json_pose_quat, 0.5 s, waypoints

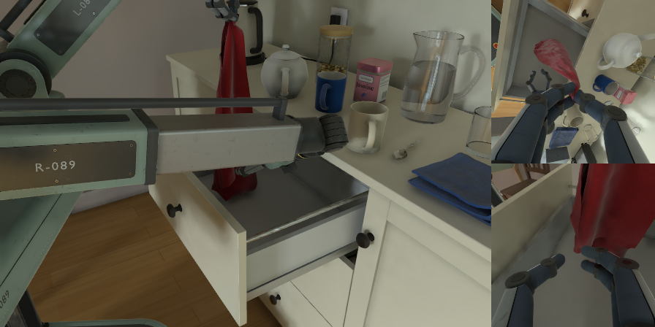R 467 244 764, -65 50 -58, 61 79 0, 22, tips 0 -20 145, 12 19 146, -12 19 146. L 440 342 1093, 29 18 -94, 61 72 33, 0, tips 0 7 147, 12 -3 148, -12 -4 148. Camera 436 -549 1225, 3 87 -50, 100 -4 0
{"right": {"position": [0.467, 0.244, 0.764], "rotation": [0.436, -0.284, -0.841, -0.149], "gripper": 0.022, "thumb": [0.000, -0.020, 0.145], "index": [0.012, 0.019, 0.146], "middle": [-0.012, 0.019, 0.146]}, "left": {"position": [0.440, 0.342, 1.093], "rotation": [0.107, 0.346, 0.922, 0.139], "gripper": 0.000, "thumb": [0.000, 0.007, 0.147], "index": [0.012, -0.003, 0.148], "middle": [-0.012, -0.004, 0.148]}}

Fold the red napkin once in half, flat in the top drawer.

{"right": {"position": [0.461, 0.259, 0.762], "rotation": [0.440, -0.261, -0.849, -0.135], "thumb": [0.000, -0.021, 0.145]}, "left": {"position": [0.440, 0.340, 1.096], "rotation": [0.102, 0.415, 0.893, 0.138], "thumb": [0.000, -0.002, 0.143], "index": [0.012, 0.004, 0.145], "middle": [-0.012, 0.003, 0.145]}}
